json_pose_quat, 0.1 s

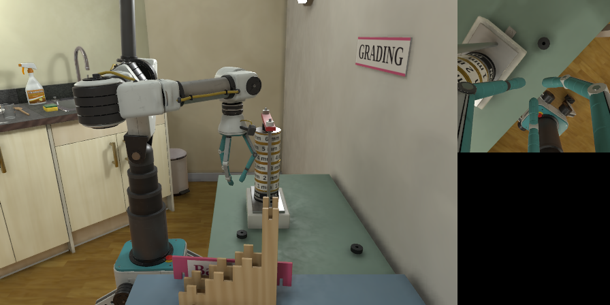R 374 -368 161, 1 1 -100, -99 -13 -1, 30, tips 0 -21 199, 18 11 199, -19 11 200. Base. Camera 355 -1303 569, 0 95 -33, 100 -1 -2
{"arm": {"position": [0.374, -0.368, 0.161], "rotation": [0.007, -0.751, 0.661, 0.000], "gripper": 0.030, "thumb": [0.000, -0.021, 0.199], "index": [0.018, 0.011, 0.199], "middle": [-0.019, 0.011, 0.200]}, "base": [0.000, 0.000, 0.000]}

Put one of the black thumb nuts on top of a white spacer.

{"arm": {"position": [0.384, -0.402, 0.102], "rotation": [0.005, -0.808, 0.589, -0.004], "gripper": 0.040, "thumb": [0.000, -0.028, 0.199], "index": [0.024, 0.014, 0.199], "middle": [-0.024, 0.014, 0.200]}}
